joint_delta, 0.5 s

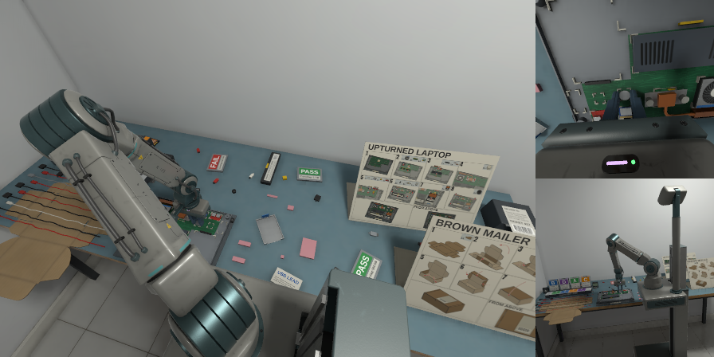R joints 26 52 -30 122 66 25 -19, 319 -318 33, 0 1 -100, 100 -1 0, 19. Torso joints 608. Base. Head -74 49. Camera -56 74 816, 18 -64 -75, -96 -27 0

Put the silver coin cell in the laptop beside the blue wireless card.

R498501498499498500502515 B500500500
